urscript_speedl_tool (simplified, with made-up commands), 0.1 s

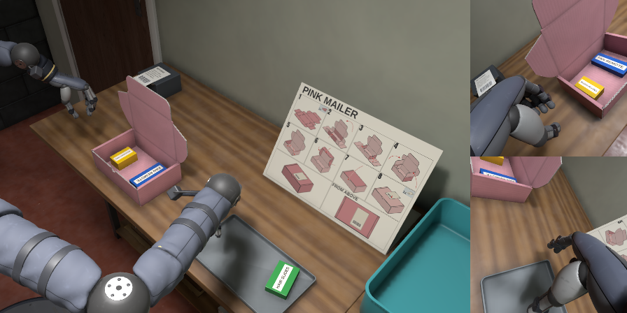R -43 863 738, 0 100 0, 0 0 100, 96, tips 15 -10 124, 24 104 125, 6 104 126, -10 40 66, -21 39 60. L -466 827 1111, 10 97 -24, -91 0 -40, 24, tips 15 -27 124, 21 -66 125, 4 -66 125, -12 -67 121, -28 -69 109. Base. Camera 1750, 0 67 74, 100 0 0

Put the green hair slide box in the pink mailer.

right: speedl(in_tool([-0.230, -0.145, 0.003, 0.08, 0.00, 0.68]), a=5)
right: rq_move(1)
right: set_thumb([0.000, 0.000, 0.000])
right: set_index([0.000, 0.000, 0.000])
right: set_middle([0.000, 0.000, 0.000])
right: set_ring([0.000, 0.000, 0.000])
right: set_little([0.000, 0.000, 0.000])
left: speedl(in_tool([0.000, 0.000, 0.000, 0.00, 0.00, 0.00]), a=5)
left: rq_move(191)
left: set_thumb([0.000, 0.000, 0.000])
left: set_index([0.000, 0.000, 0.000])
left: set_middle([0.000, 0.000, 0.000])
left: set_ring([0.000, 0.000, 0.000])
left: set_little([0.000, 0.000, 0.000])
set_base([0.000, 0.000, 0.00])
